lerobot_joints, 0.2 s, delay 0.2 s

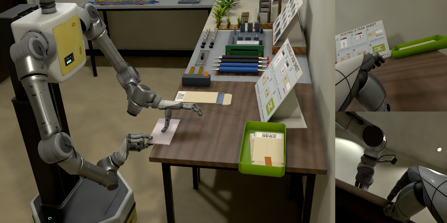R joints 23 33 -86 66 -111 -93 156, 488 -107 6, 92 39 0, 0 0 100, 3, tips 16 37 134, 17 64 135, 7 47 80, -11 43 72. L joints 23 13 -58 97 -31 -76 98, 612 -1 31, 44 -20 -88, -86 -39 -33, 104, tips 6 40 114, 25 -142 112, 7 -142 113, -11 -143 108. Torso joints 711. Base. Camera 1071 -1498 1000, -29 82 -49, 95 29 -7
{"right_j1.pos": 23.5, "right_j2.pos": 33.0, "right_j3.pos": -85.9, "right_j4.pos": 66.4, "right_j5.pos": -110.5, "right_j6.pos": -93.0, "right_j7.pos": 156.1, "right_grip.pos": 3, "right_thumb_x.pos": 16.2, "right_thumb_y.pos": 36.5, "right_thumb_z.pos": 134.1, "right_index_x.pos": 16.9, "right_index_y.pos": 63.9, "right_index_z.pos": 135.4, "right_middle_x.pos": 6.8, "right_middle_y.pos": 47.4, "right_middle_z.pos": 79.7, "right_ring_x.pos": -10.8, "right_ring_y.pos": 43.1, "right_ring_z.pos": 71.5, "left_j1.pos": 23.2, "left_j2.pos": 13.1, "left_j3.pos": -58.0, "left_j4.pos": 96.7, "left_j5.pos": -30.9, "left_j6.pos": -76.3, "left_j7.pos": 97.9, "left_grip.pos": 100, "left_thumb_x.pos": 5.7, "left_thumb_y.pos": 39.5, "left_thumb_z.pos": 114.4, "left_index_x.pos": 24.6, "left_index_y.pos": -142.4, "left_index_z.pos": 111.6, "left_middle_x.pos": 6.6, "left_middle_y.pos": -142.4, "left_middle_z.pos": 112.6, "left_ring_x.pos": -11.4, "left_ring_y.pos": -143.3, "left_ring_z.pos": 107.8, "t1.pos": 711.4, "forward.pos": 0.0, "left.pos": 0.0, "turn_left.pos": 0.0}

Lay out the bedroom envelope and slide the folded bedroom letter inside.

{"right_j1.pos": 23.5, "right_j2.pos": 33.1, "right_j3.pos": -85.9, "right_j4.pos": 66.4, "right_j5.pos": -110.5, "right_j6.pos": -93.0, "right_j7.pos": 156.1, "right_grip.pos": 0, "right_thumb_x.pos": 16.3, "right_thumb_y.pos": 36.0, "right_thumb_z.pos": 134.1, "right_index_x.pos": 17.6, "right_index_y.pos": 56.2, "right_index_z.pos": 135.5, "right_middle_x.pos": 6.6, "right_middle_y.pos": 47.6, "right_middle_z.pos": 79.2, "right_ring_x.pos": -10.8, "right_ring_y.pos": 43.1, "right_ring_z.pos": 71.6, "left_j1.pos": 23.5, "left_j2.pos": 13.1, "left_j3.pos": -57.8, "left_j4.pos": 97.3, "left_j5.pos": -31.4, "left_j6.pos": -76.7, "left_j7.pos": 97.4, "left_grip.pos": 100, "left_thumb_x.pos": 5.7, "left_thumb_y.pos": 40.5, "left_thumb_z.pos": 114.4, "left_index_x.pos": 24.6, "left_index_y.pos": -142.4, "left_index_z.pos": 111.6, "left_middle_x.pos": 5.8, "left_middle_y.pos": -141.9, "left_middle_z.pos": 112.3, "left_ring_x.pos": -11.4, "left_ring_y.pos": -142.4, "left_ring_z.pos": 108.7, "t1.pos": 711.2, "forward.pos": 0.0, "left.pos": 0.0, "turn_left.pos": 0.0}
